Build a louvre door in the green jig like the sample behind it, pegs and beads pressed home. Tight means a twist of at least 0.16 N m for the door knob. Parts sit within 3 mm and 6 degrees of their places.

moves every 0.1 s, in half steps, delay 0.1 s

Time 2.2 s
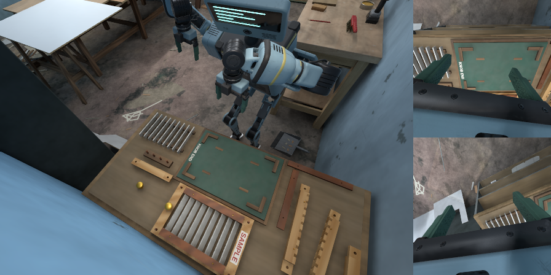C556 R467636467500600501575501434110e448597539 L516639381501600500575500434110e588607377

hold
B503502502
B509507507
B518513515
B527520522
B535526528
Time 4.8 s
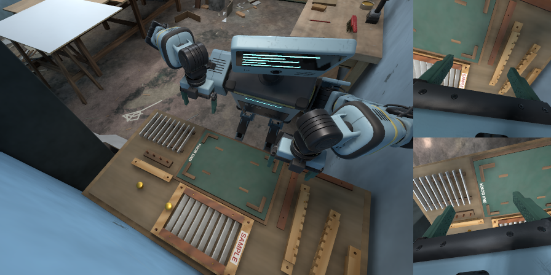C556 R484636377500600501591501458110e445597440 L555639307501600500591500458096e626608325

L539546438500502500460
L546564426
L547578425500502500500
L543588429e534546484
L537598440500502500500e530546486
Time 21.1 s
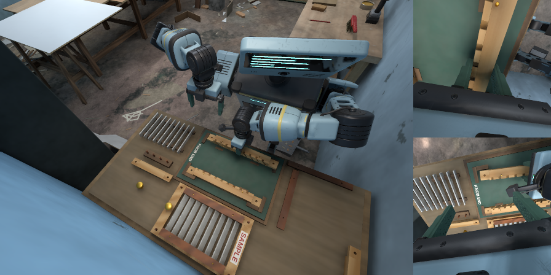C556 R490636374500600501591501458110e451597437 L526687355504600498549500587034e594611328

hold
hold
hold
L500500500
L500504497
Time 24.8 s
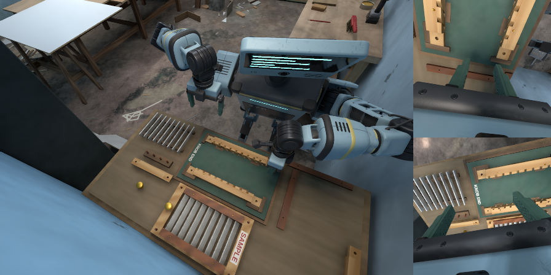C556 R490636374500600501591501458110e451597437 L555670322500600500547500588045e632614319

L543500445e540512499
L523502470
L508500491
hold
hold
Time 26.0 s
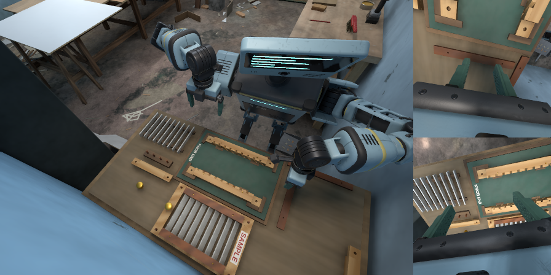C556 R490636373500600500590500456110e450597438 L566670310500600500547500589045e642617318

R476502498494520501500e498502522
R470502498492524501500e498500530
R467502499490528499500e496504533
R462502499487532497500e493508536
R456504500487536497500e491512539
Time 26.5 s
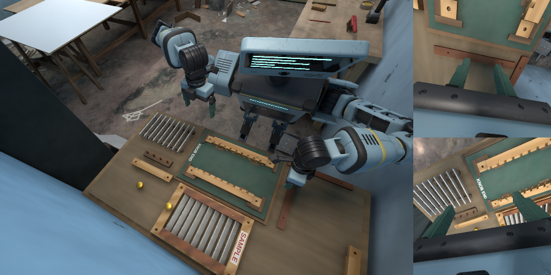C556 R483637373500600494579496439110e449598444 L566670311500600500547500589045e642617318

R450504500485540496500e491514542
R446506502485542493500e491518545
R445508503484544492500e490520546
R441512505484546492500e490524549
R438514508483548489500e489530551
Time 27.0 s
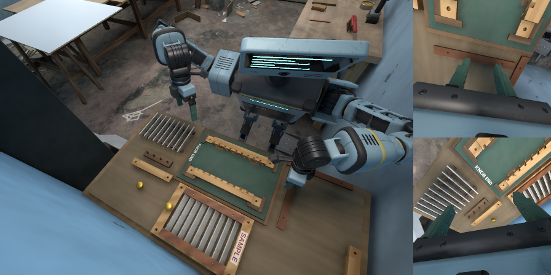C556 R469638373500598480551483416110e447603456 L566670310500600500547500589045e642617318

R437516510483548486500e489536551
R439518511482546485500e487542549
R440522515484544484500e487546547
R442526519486542483500e488550545
R448530522488538480500e488556542
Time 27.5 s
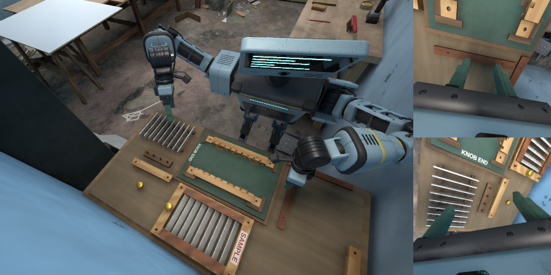C556 R453643376501593464507464407110e443613469 L566670311500600500547500589045e642617318

R452532523491532480500e486560535
R460536523494524479500e487562528
R468540520495518481500e488564521
R477542515498514480500e485566511
R487542510500508482500e484564500
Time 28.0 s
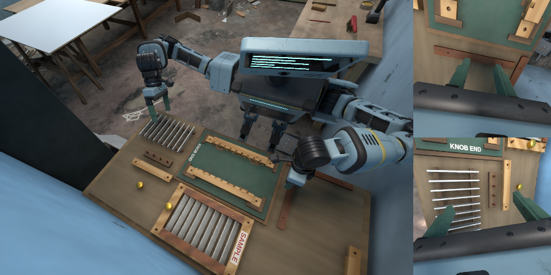C556 R441653382508589456474459412110e439630478 L566670311500600500547500589045e642617318

R495544503503504481500e484564492
R501544496504500483500e483562480
R509544489506496484500e486558476
R518540481504494485500e484552469 Le502500501
R525538476505492488500e483548457
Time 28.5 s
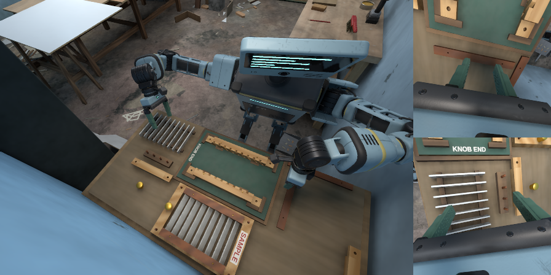C556 R440664381522588458465467412110e435647475 L566670311500600500547500589045e642617318

R533532467506488490500e483546449
R536530463509486492500e483534442
R538522464508486496500e488526440
R541518464508484499500e489520439
R541514464510484501500e491510433 L500500500
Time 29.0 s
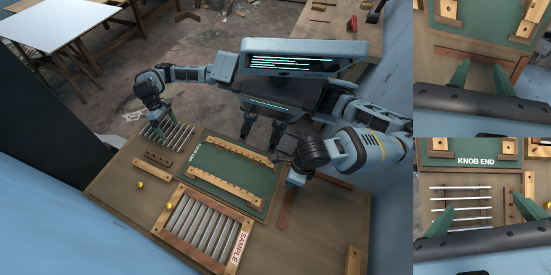C556 R449672373533588466472475407110e431658461 L566670310500600500547500589045e642617318

R541510464510484503500e493502434
R541506467509484505500e496494436
R541504469509484508500e498488441
R537500471508484512500e500482440
R535498474508486515500e502478442
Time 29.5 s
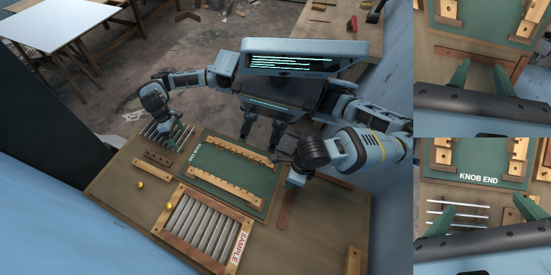C556 R460675364534592480488483402110e430658443 L566670310500600500547500589045e642617318

R531496479510486513500e504476446
R527494481508488515500e507468448
R523492482507490516500e509468452
R521492484507490516500e509466458
R519494487507492516500e508468465
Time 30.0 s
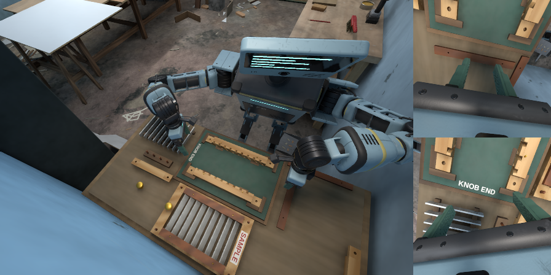C556 R468674358522597491502491400110e431651429 L566670310500600500547500589045e642617318

R515492489507494516500e510468466
R511492491506494515500e509474471
R506492492504496514500e511474478
R507494495504496511500e510478479
R505492497502496510500e507482485
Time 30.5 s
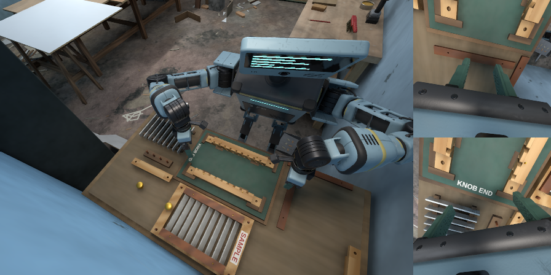C556 R471672355507600498509498400110e434643421 L566670310500600500547500589045e642617318

R504494495504498508500e506480490
R503496497502500507500
R501498498502500504500
R500498500
hold
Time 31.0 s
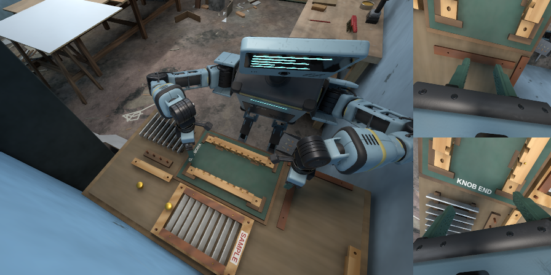C556 R472670354500600501511501401110e435639418 L566670310500600500547500589045e642617318

hold
R478502492499504502460e499492507 L501486483
R450502485499512502460e498484514 L502474463
R423504477500520500460e497494513 L504472436
R405510470500526500500e498502506 L507480414
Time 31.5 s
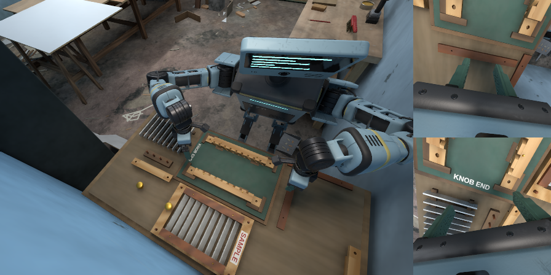C556 R467670353500600501507501400110e435637419 L566667307500600500547500589045e642617318

R395518467500530500500 L508492400
R393520466499532502500 L508500394
R395528467499532502460 L508508397
R401538469499532502460 L507516407
R409554471500532503471 L505524431
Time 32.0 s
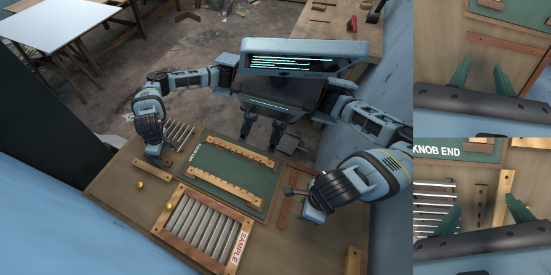C556 R440675344500600501479501402077e435639418 L569665281501600500546499589045e636621316

R424564476500528503500 L503528459
R452564486499522502500 L503518481
R477554494499516502500
R491532498
hold
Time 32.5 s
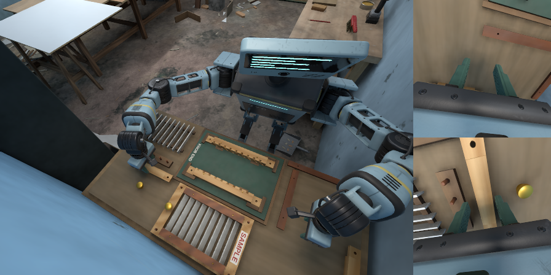C556 R423690338500600501457501410048e436645414 L570670270501600500547500589045e632624314

hold
hold
R500512497
R500526497
R500530497
